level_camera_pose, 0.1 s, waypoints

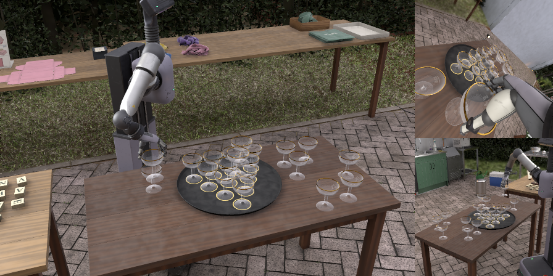R -237 811 1356, 0 100 0, 93 0 37, 80, tips 12 -11 103, 18 82 106, 3 83 105, -11 82 102. Base. Camera 1055, -1 48 88, 100 3 0
R441703589500600500593500537080t500500500i500500500m500500500r500500500 B500500500

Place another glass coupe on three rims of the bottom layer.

R456700594500600500583500556067t499530503i499485502m500491500r500495501
